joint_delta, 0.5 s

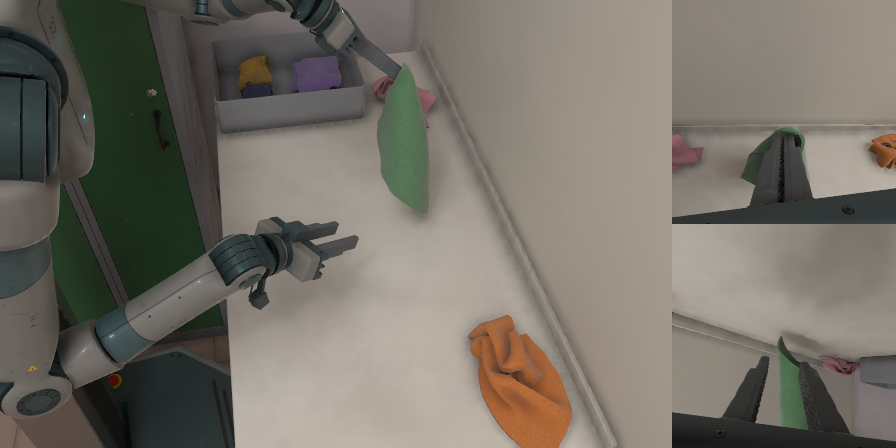R joints -19 3 -10 126 20 -49 -23, 496 -93 140, 78 41 -47, -47 88 0, 40. L joints 48 31 -52 125 25 -89 64, 663 91 343, 71 -21 -67, -10 -98 19, 3. Torso joints 937. Base. Camera 258 -855 1029, 20 65 -73, 95 -30 -1

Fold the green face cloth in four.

R503502501496504500501500 L499440467485416463534497 B500500502
